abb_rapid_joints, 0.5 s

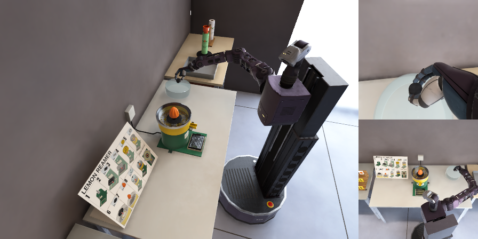R joints 61 81 -76 75 91 -23 53, 542 -509 895, 46 44 -77, 69 -72 0, 25, tips 13 19 104, 20 56 105, 5 58 105, -8 34 48, -18 34 43. Torso joints 611. Base. Camera 600 804 1823, -3 -70 -72, -100 6 -2
MoveAbsJ [61.5,81.1,-75.7,74.9,90.7,-23.4,52.6], vmax, fine, tool0;
g_MoveTo 24.7;
Set_thumb [12.6,19.3,104.3];
Set_index [20.5,55.5,105.1];
Set_middle [5.2,57.7,105.2];
Set_ring [-7.9,34.2,48.0];
Set_little [-18.0,34.1,43.3];
Set_torso [611.4];
Set_base [0.0,0.0,0.0];

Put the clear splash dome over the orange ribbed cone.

MoveAbsJ [69.7,82.7,-69.2,84.3,87.2,-38.5,53.9], vmax, fine, tool0;
g_MoveTo 10.1;
Set_thumb [14.3,31.6,101.7];
Set_index [19.1,49.7,103.7];
Set_middle [5.0,51.6,103.2];
Set_ring [-8.9,35.2,47.1];
Set_little [-18.0,35.1,42.3];
